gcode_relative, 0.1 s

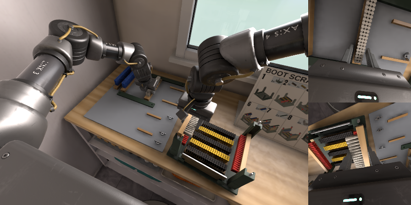R 452 17 169, 0 0 -100, 16 99 0, 45. L 666 280 42, 34 -2 -94, -6 -100 0, 38. Base. Camera 122 30 630, 61 25 -76, 38 -93 0

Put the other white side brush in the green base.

T1 G91 G1 X0.0 Y0.0 Z0.0 A0.0 B0.0 C0.0 S35.2
T2 G91 G1 X0.0 Y0.0 Z0.0 A0.0 B0.0 C0.0 S0.3
